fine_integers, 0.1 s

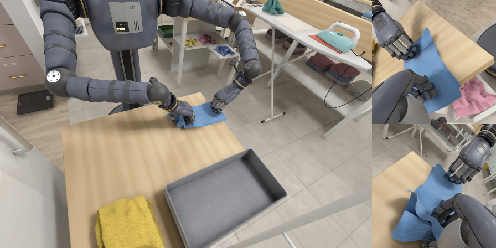R 512 91 815, 0 1 -100, -1 100 1, 34, tips 15 22 124, 21 71 125, 4 70 125, -13 72 121, -27 73 110. L 505 306 817, 0 7 -100, 0 100 7, 41, tips 15 -19 124, 21 -74 126, 3 -75 125, -13 -75 121, -28 -76 109. Base. Camera 929 -160 1389, -52 36 -77, 44 89 12
51158,9113,81524,94,-31406,-87,3352,1530,2222,12430,2084,7097,12534,428,7050,12498,-1262,7163,12143,-2740,7331,10955,50513,30620,81748,58,-31367,-1050,4063,1486,-1906,12423,2078,-7422,12558,341,-7516,12464,-1258,-7465,12137,-2789,-7643,10929,0,0,0

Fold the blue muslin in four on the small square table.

51185,9077,81437,96,-31392,188,3316,1522,2186,12440,2082,6968,12505,428,7098,12499,-1256,7143,12136,-2734,7350,10955,50563,30634,81591,55,-31363,-1097,4070,1498,-1910,12425,2077,-7499,12515,358,-7494,12575,-1255,-7471,12133,-2783,-7661,10928,15,0,0
